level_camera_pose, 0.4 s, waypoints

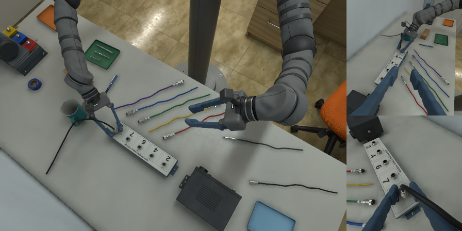R -286 833 237, 37 70 -61, -85 0 -52, 27. L 29 604 216, -79 60 13, 26 14 96, 30. Camera 897, -5 94 34, 100 5 0
R429708309537570439415500448027 L507651304421560513526514596030

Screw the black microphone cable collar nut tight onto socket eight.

R429709309516571431402500478012
